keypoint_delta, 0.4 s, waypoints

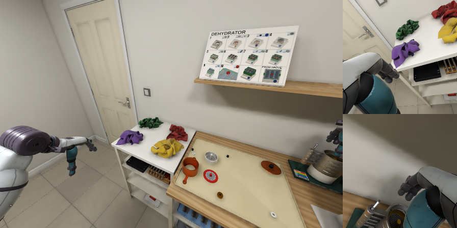R 852 427 445, 7 100 4, 67 -8 73, 95, tips 21 1 154, 34 117 155, 9 116 154. L -443 472 404, 0 100 0, -7 0 -100, 119, tips 21 14 152, 30 -130 154, 6 -130 154. Base. Camera 683, 0 47 88, 100 0 0

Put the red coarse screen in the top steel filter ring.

R398472501521496513471503485t500512499i500483500m500483500 L501499500 B499500500
